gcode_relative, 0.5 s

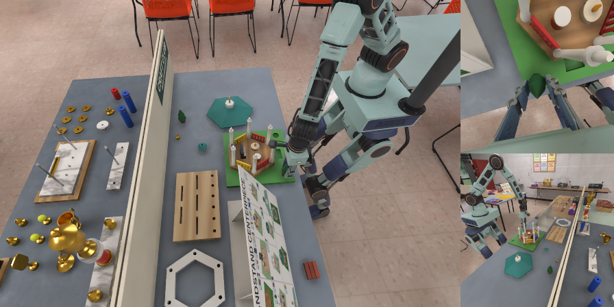R 366 209 822, 0 -10 -99, -6 -99 10, 38. Base. Camera 643 689 1659, -6 -57 -82, -99 14 -2

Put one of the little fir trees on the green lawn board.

G91 G1 X-0.4 Y0.9 Z-6.9 A0.0 B0.0 C0.0 S32.4
